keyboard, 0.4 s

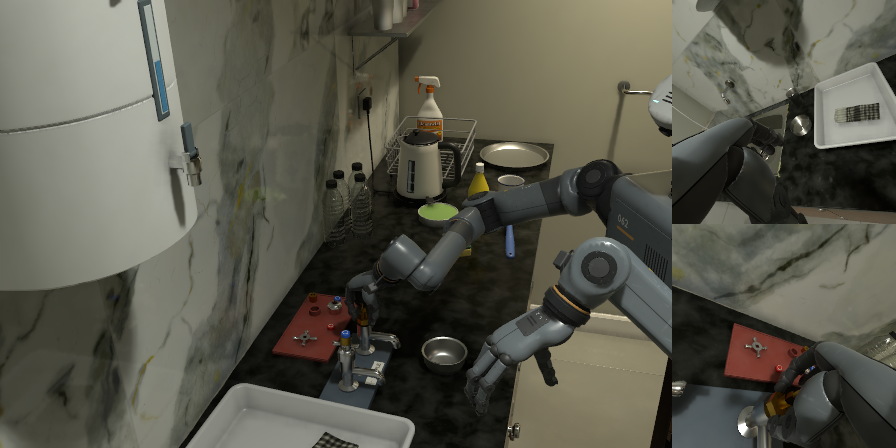R 14 926 1334, -1 100 0, -67 0 74, 15, tips 15 24 124, 25 66 125, 6 45 63, -14 43 57. L 219 687 801, 0 100 0, 98 0 19, 96, tips 17 13 122, 29 -106 123, 6 -107 125, -18 -107 121. Base. Camera 1895, -2 46 89, 100 5 0

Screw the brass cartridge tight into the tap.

R> a3 r1 q43 z9 thumb 0 -5 0 index 1 8 0 middle 0 -2 8 ring 0 -3 7 B 0 0 0.1
